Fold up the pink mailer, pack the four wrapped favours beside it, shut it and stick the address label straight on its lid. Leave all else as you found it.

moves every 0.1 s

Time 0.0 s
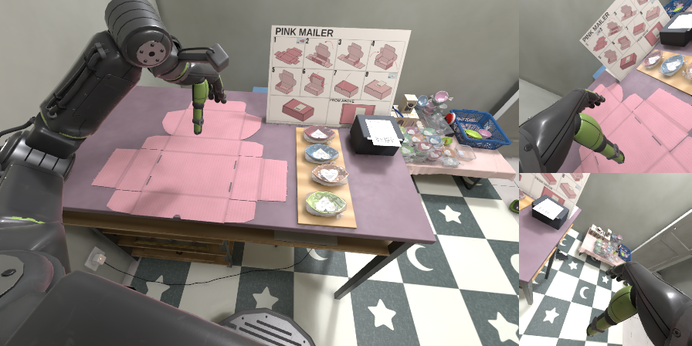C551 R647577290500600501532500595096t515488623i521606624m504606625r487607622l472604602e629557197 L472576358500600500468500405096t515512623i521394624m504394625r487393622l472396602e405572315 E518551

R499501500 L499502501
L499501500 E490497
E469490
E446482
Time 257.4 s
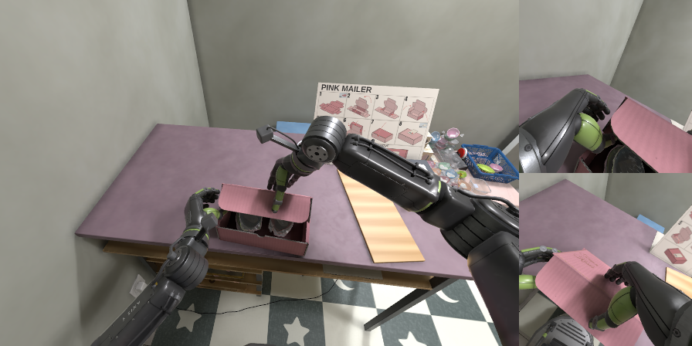C545 R511610340469590469499532595084t515497624i521596625m504597626r487597621l472597606e593581297 L474625347553548570570522432037t515482624i521429626m504432625r488430622l472429609e420627241 E503546

L488504483l501497500
L480503485e473487478
L474500491e469483483
Rm500498500 L473496497e469482488
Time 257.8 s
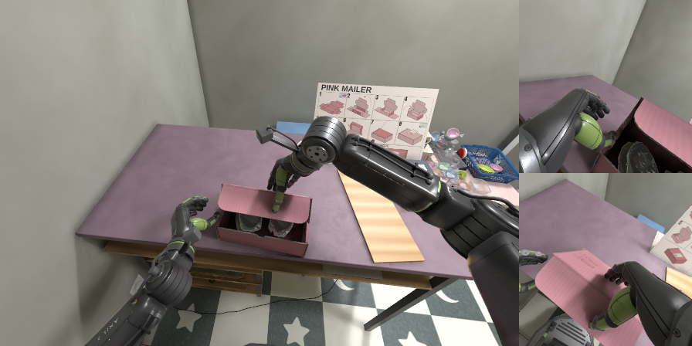C545 R511610340469590469499532595084t515497624i521596625m504597626r487597621l472597606e593582298 L466626341553548570570522432035t515479624i521428625m504428626r488428622l473426609e412623234 E503546

L472494501e469481492
L474493502500501501500e468479495
L483497502498505504500
L492501501495510506500i500501500
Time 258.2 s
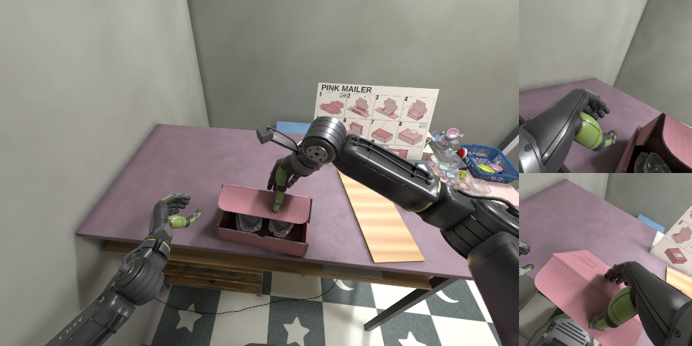C545 R511610340469590469499533595084t515497624i521596625m504596625r487597621l472597606e593582298 L455623341554550568567522430035t515478624i521428625m504428626r488428622l473426609e399615234 E503546

Rm500499500 L496502501494513507500
L498502501494514508500
L498503500494514508500
L498503500494513507500
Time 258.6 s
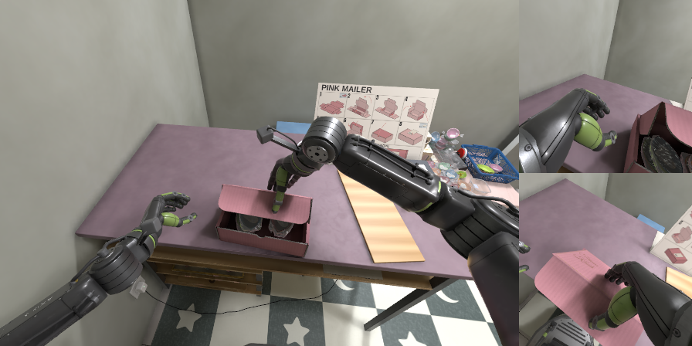C545 R511610340469590469499533595084t515497624i521596625m504596625r487597621l472597606e593582297 L454624340559561554552522418035t515478624i521429625m504428626r488428622l473426609e386602241 E503546

Rm499500500 L497503501494513507500
L498503501494513508500
L498503501494514508500
L498503501495513507500
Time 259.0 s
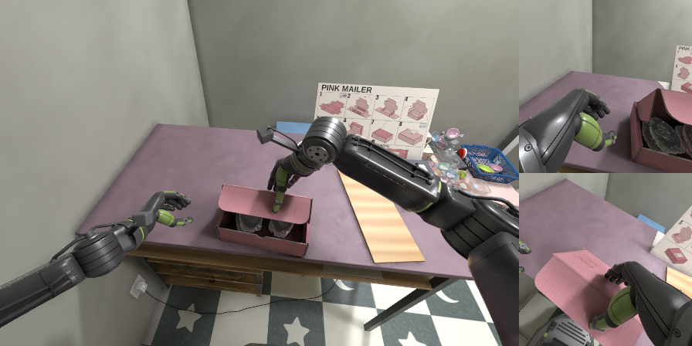C545 R511610340469590468499533594084t515497624i521596625m504596625r487597621l472597606e593582297 L452625339560571536532519407035t515478624i521429625m504428626r488428622l473426609e377587248 E503546

L498502501497507504500
hold
Rm501500500
hold
Rm501500500
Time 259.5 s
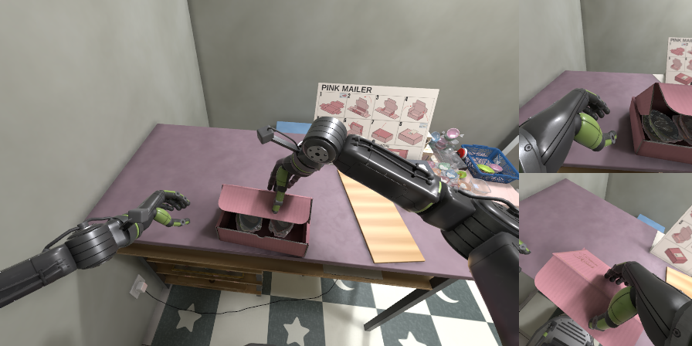C545 R511610340469590468499533594084t515497624i521596625m504597625r487597621l472597606e593582297 L451626338560575528523517404035t515478624i521429625m504428626r488428622l473426609e376583250 E503546

hold
hold
L502501502
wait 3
R501503500504500499500t500512500i500487500m500488500r500487500l500493503
R501504499508501498500
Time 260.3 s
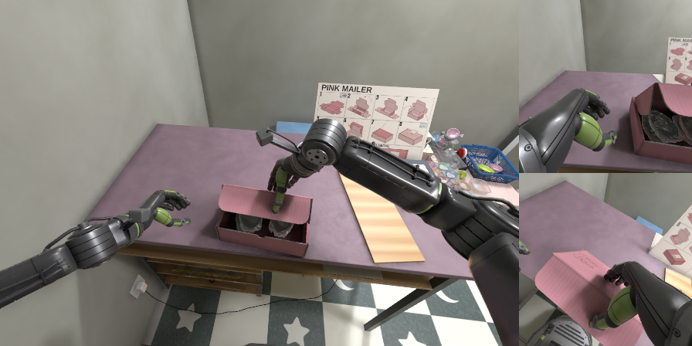C545 R511610340470591471499531595080t515499625i521593625m504595625r487594621l472596607e594582297 L451625338560575528523517404035t515478624i521429625m504428626r488428622l473426609e376583250 E503546

R501505499510501498500t500498500i500488500m499500500r500487500l500492503
R501507499510500498500t499501500i500501500m500501500r500499500l500496501
R502507499511500498500t500505501
R502507499511500498500t500509500i500501500m500497500r500501500l500498500
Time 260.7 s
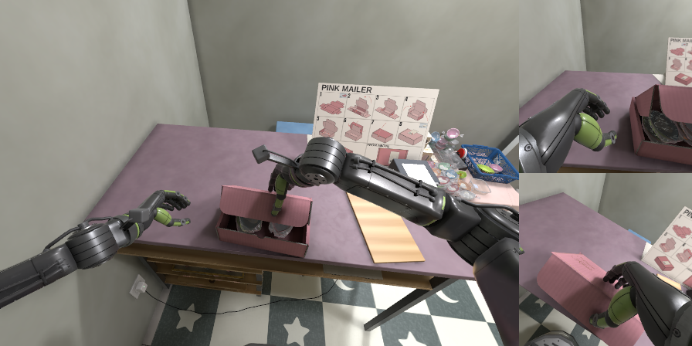C545 R511612340473596488501513599070t516504625i521586625m504592625r487585621l472588609e595583295 L451625338560575528523517404035t515478624i521429625m504428626r488428622l473426609e376583250 E503546

R502507499511500498500t499507500i500498500
R502507500511500498500t499505500i500497500m500497500r500498500l500498500
R502508501511500498500t499505500i500496500m500497500r500497500l500497500e499501500
R502508501511500498500t499506500i500496500m500496500r500496500l500497500
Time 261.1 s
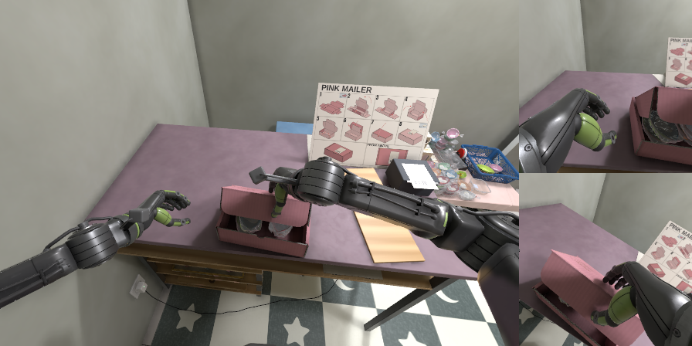C545 R512614340476597503501497600061t516509625i521582625m504588625r487583621l473584609e597585294 L451625338560575528523517404035t515478624i521429625m504428626r488428622l473426609e376583251 E503546

R502506501508500498500i500496500l500497500
Rt499506500i500497500m500497500r500497500l500497500
Rt499506500i500496500m500497500r500497500l500497500
R501502501m500497500r500496500l500497500 L502501502
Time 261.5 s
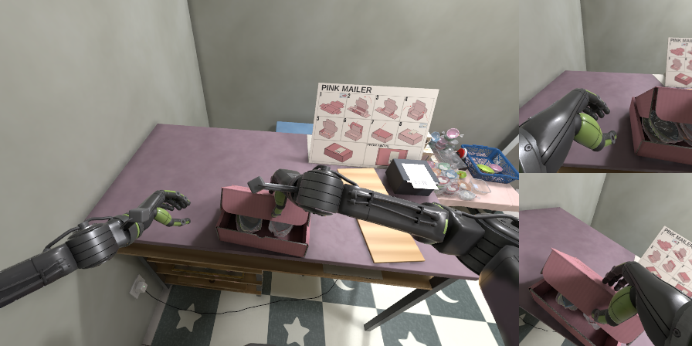C545 R512615340478597508501492600055t516512625i521580625m504584625r487579621l473580609e598586293 L451625338560575528523517404035t515478624i521429625m504428626r488428622l473426609e376583251 E503546

Rt499506499i500496500m500497500l500497500
Ri500495500r500498500
Rt500506499i500494499m500497499r500498500l500498500
Rt500507499r500497500l500498500
R502502502m500498500l500498500
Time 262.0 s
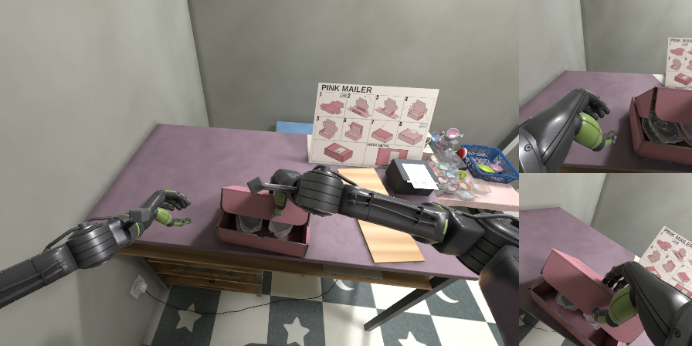C545 R512615340478597508501492600052t516513624i521579625m504580625r487576621l473577609e598586293 L451625338560575528523517404035t515478624i521429625m504428626r488428622l473426609e376583251 E503546

R502504502503500500500t500508500i500494500r500499500 L500502502
R502506502507500499500 L500503502500501500500
Rm500499500l500499500 L500502503
Rr500499500
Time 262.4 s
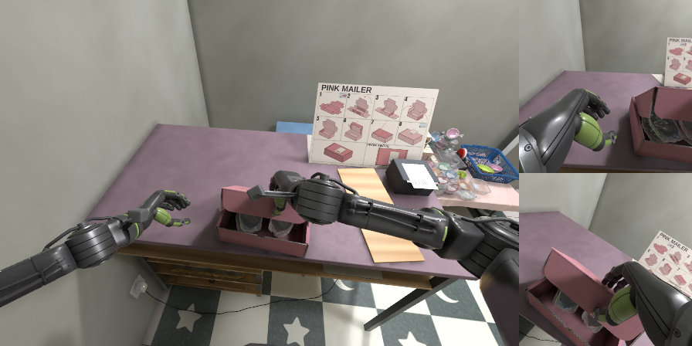C545 R512615340479597515500485599048t516515625i521577625m504579625r487575621l473576609e598587292 L451626339560575527522517404035t515478624i521429625m504428626r488428622l473426609e375582251 E503546

R502504502500500500500t500504500
Rt500503500i500497500 L501502502
Rt500502500i500498500m500501500
R502505501501500499500t500501500
R501510498506500498500i499499500
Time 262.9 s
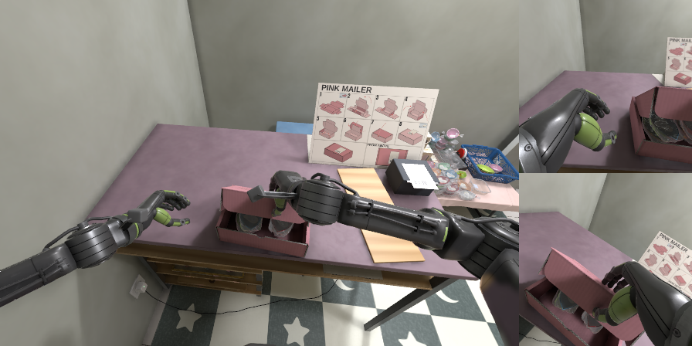C545 R512615340479596516500484599049t516514625i521577626m504579625r487574621l473575609e598587292 L451626338560575527522517404035t515478624i521429625m504428626r488428622l473426609e375582251 E503546

R500516494511500498500t499500500
R500519493514500497500
R500519493514500497500
R499519492514500497500i500499500
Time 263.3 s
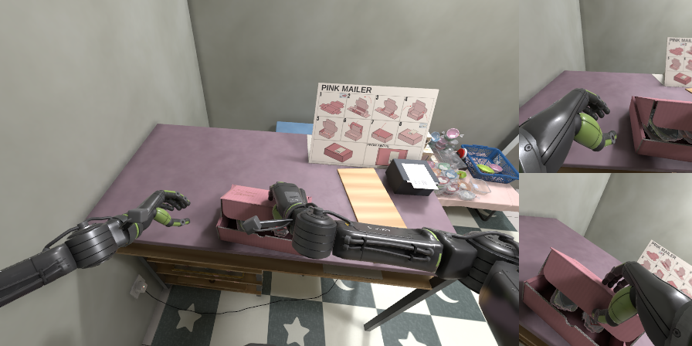C545 R511621338483593533499466594051t516512625i521577626m504580625r487574621l473575609e598593288 L451626338560575527522517404035t515478624i521429625m504428626r488428622l473426609e375582251 E503546

R499519492515501497500e491516494
R499519493515501497500
R499518494514500497500
R500513496508500499500
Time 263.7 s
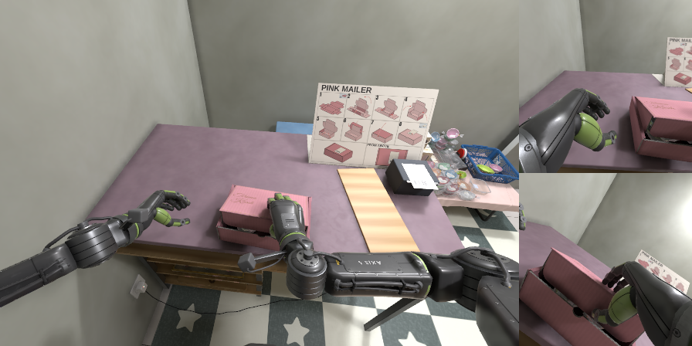C545 R511628335488584552497447585052t516512625i521578626m504580625r487574622l473575609e596599284 L451626339560575527522517404035t515478624i521429625m504428626r488428622l473426609e375583251 E503546

R501506499503500500500
hold
hold
R499498501493500501500t500501500i500499500
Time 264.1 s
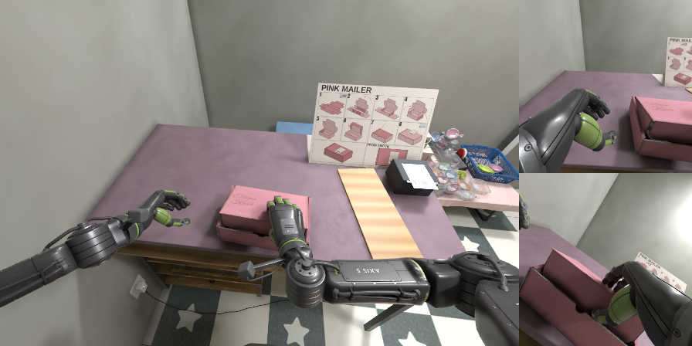C545 R511628334488583555497445583052t516512625i521579626m504580625r487575622l473575609e596600283 L451626338560575527522517404035t515478624i521429625m504428626r488428622l473426609e375583251 E503546

R497493500486500503500t499500500i500499500r500500501
R497494498485499503500t500498500i500502500m500502500r500502500l500502500
R500498496487499503500t500497500i500504500m500505500r500504500l500505500e496494508
R501500495488500503500t500491500i500513500m500511500r500513500l500513500e496494508
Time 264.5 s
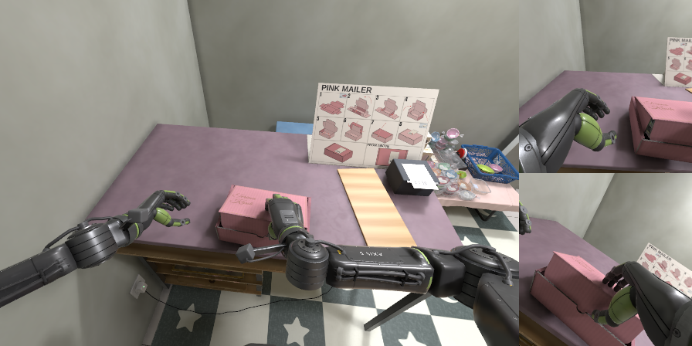C545 R509626332484591537499462593057t516510625i521581626m504582625r487578622l473578609e596597286 L451626338560575527522517404035t515478624i521429625m504428626r488428622l473426609e376582251 E503546

R501501495488500503500t500484500i500519499m500518500r501525499l499522496
R501503496490500502500i500518499m500515500r501524498
R501505497493500501500i500508499m500508500r500513498l500509496
R501505498495500501500i501500500r500501500
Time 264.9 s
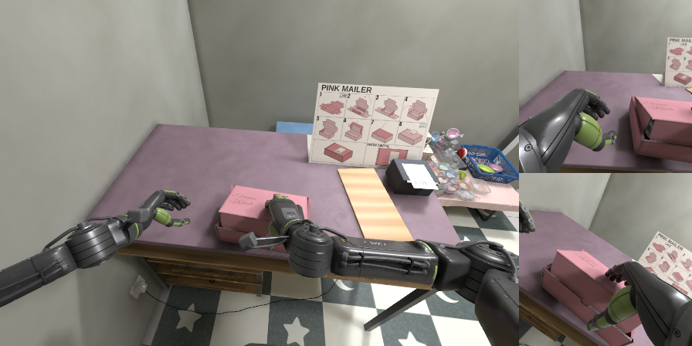C545 R509626330481595524500476597092t515494625i521602625m504600625r488604621l472597606e597596286 L451626338560575527522517404035t515478624i521429625m504428626r488428622l473426609e375582251 E503546

R501507497495500501500i500498500r500496501
R501510497496500501500i500499500
R500511498497500500500m500496501
R500512498497500500500
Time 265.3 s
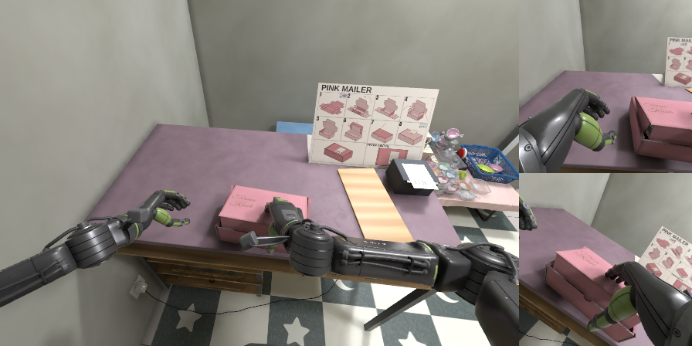C545 R509628328480596520500480598093t515494625i521600625m504603625r488600622l473597606e597597286 L451626338560575527522517404035t515478624i521429625m504428626r488428622l473426609e375582251 E503546

R501512498497500501500m500495501
R501513499497500501500m500494500
R501514499
R500515499m499493501
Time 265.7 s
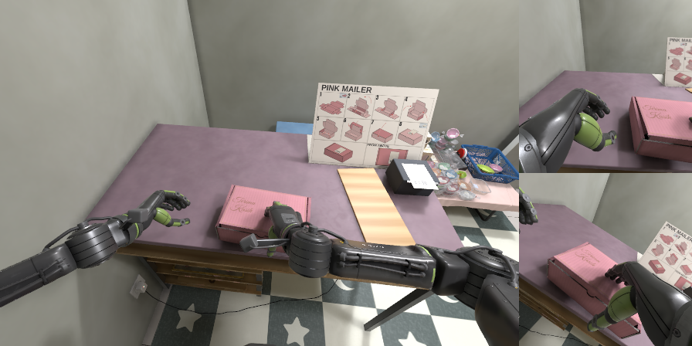C545 R509632327479596517500483598092t515494625i521599625m504602625r488600622l473597606e597598284 L451626338560575527522517404035t515478624i521429625m504428626r488428622l473426609e375582251 E503546

R501514499m499493501
R501510499
R501506500
hold
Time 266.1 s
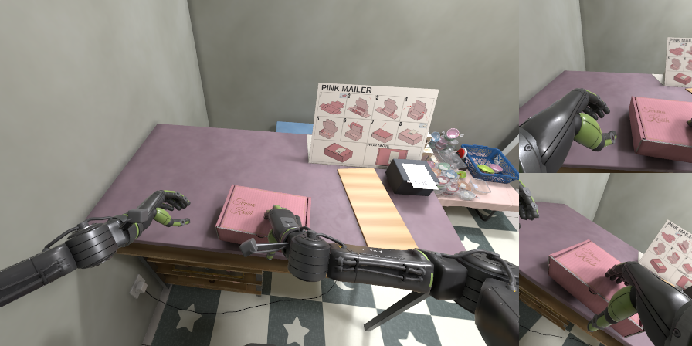C545 R509635327479596518500482598091t515494625i521599625m504600625r488600622l473598606e597599284 L451626338560575527522517404035t515478624i521429625m504428626r488428622l473426609e375582251 E503546

Rm500494501
R503503501t500504499i500493500m500491500r500494500l500494503 Lt500495500i500505500m500506500r500506500l500504500
R513489505498499499500t500510499i500487500m500487500r500488500l500489503e506488506
R526475509t499510499i500488500m500487500r500488500l500488503e517477506 Li500505500m500506500r500506500l500504500
R540475513499498498500t499511500i500488500m500488500r500488500l499495500e529472498 Lt499496500i500503500l500504500
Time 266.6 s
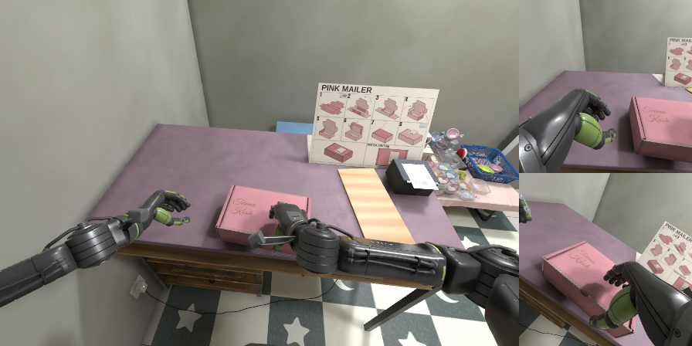C545 R514629329480597516499483599071t515503624i521588625m504588625r488589622l474585610e602594284 L451626338560575527522517404025t516474624i521434625m504434626r488434622l473430609e376582250 E503546

R550484512498497497500t500512500i500494500m500495500r500495500l499501499e536471488 L503500503500501501500t500498500
R556491509498497496500t500506500i500495500m500495500r500495500e538471479 L509494507500507506500t501485496i500508498m500505498
R557497505498497496500t500504500i500497500m500497500r500496500l500498499e537471473 L515487512501513510500t500495499i500503499m500502499
R557502503498497496500t500503500i500497500m500498500 L517484515501516512500t501487496i500507498m500504498
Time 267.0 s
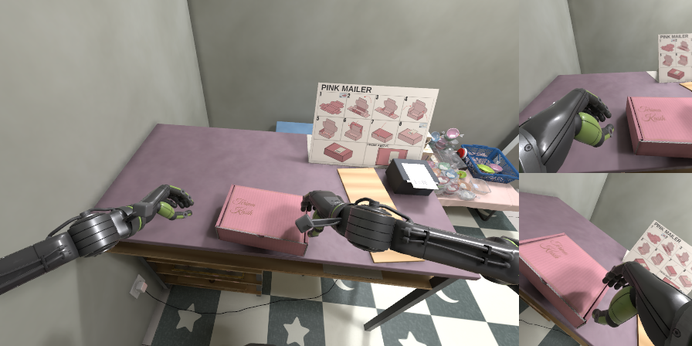C545 R537624332485598513494486599054t515512624i521580625m504581625r488582622l473585609e619581274 L454623341556580522511519402010t516464622i521440624m504438624r488435622l473433609e376580256 E503546

R557505501498496496500t501516498i500491499m500496499 L517485515501516513500t499507502i500496501m500497501
R556510502498496496500t500505500i500497500m500498500 L517485515501516513500
R555517503498497496500t500497500i500502500m500500501 L518486514501517513500
R554521504498497496500m500501501 L518488514501517513500
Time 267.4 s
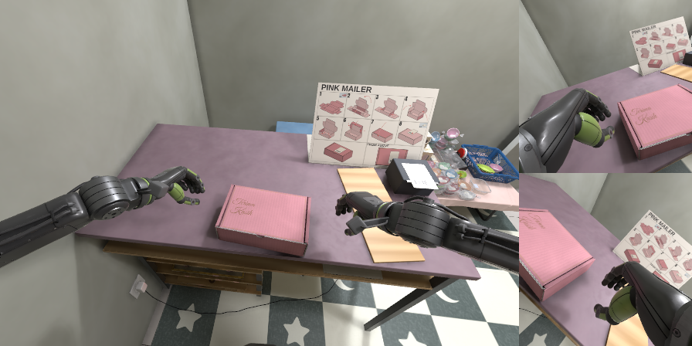C545 R558626332490599510488489599041t515521624i521575625m504578625r488580622l473582609e630571258 L459617345546588512487520403017t515469624i521437625m504436625r488435622l473433609e379578269 E503546

R554523506498497496500m500501500 L519490514501517512500
R554524507498497496500 L519493514501517512500
R554524506498497497500 L518497514501517513500
R554524506498497497500 L518498513501517513500
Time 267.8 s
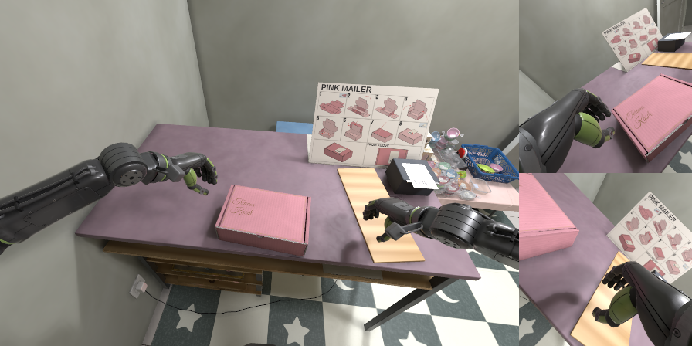C545 R581635333495600507483493598050t515514624i521579625m504579625r488580622l473582609e633566249 L466613351531595503459516410020t515471624i521436625m504436625r488435622l473433609e386578282 E503546

R550522506499497496500 L518498513501516512500
R531514504 L518498513501516512500
R512506502 L517499513501516512500
R502502501 L511500508501510507500
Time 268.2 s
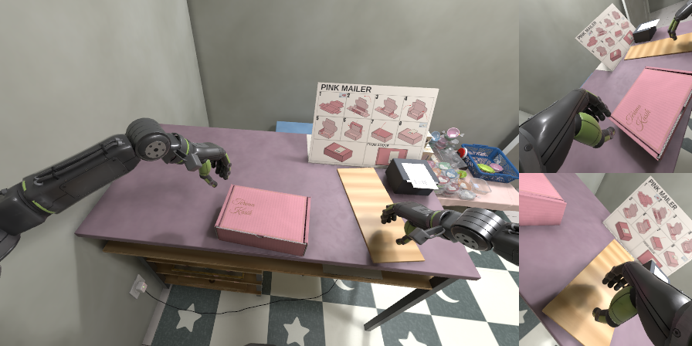C545 R597642335498600505480494598050t515514624i521579625m504579625r488580622l473582609e634565248 L474611356511599499434506425020t515471624i521436625m504436625r488435622l473433609e395577294 E503546

L504501503
hold
hold
hold
